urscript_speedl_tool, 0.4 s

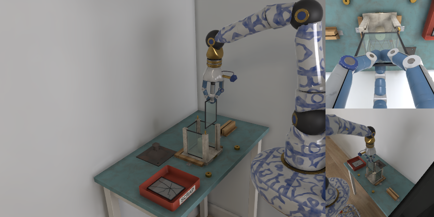R 172 489 1170, -5 100 3, -95 -3 -32, 0, tips 0 -5 146, 6 4 146, -10 7 146. Base. Camera 773, -3 40 92, 100 7 0

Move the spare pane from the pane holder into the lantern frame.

speedl(in_tool([0.001, -0.002, 0.030, 0.00, 0.00, 0.00]), a=5)
rq_move(240)
set_thumb([0.000, 0.000, 0.000])
set_index([0.000, 0.000, 0.000])
set_middle([0.000, 0.000, 0.000])
set_base([0.000, 0.000, 0.000])
